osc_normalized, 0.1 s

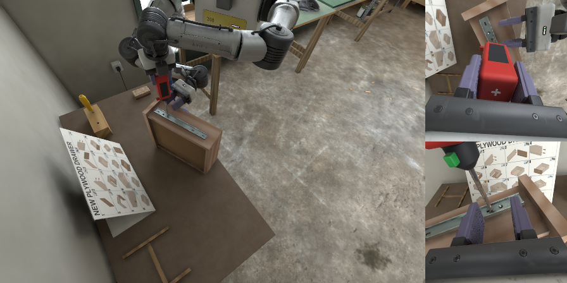R 515 -53 1094, 92 -33 -20, -34 -94 -4, 40. L 550 -50 1256, -12 -16 -98, -77 63 -1, 42. Base. Camera 976 298 1700, -50 -17 -85, -39 92 5

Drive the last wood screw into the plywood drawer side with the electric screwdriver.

[0.000, 0.000, 0.000, 0.000, 0.000, 0.000, 0.16, 0.000, 0.000, 0.000, 0.000, 0.000, 0.000, 0.32, 0.000, 0.000, 0.000]
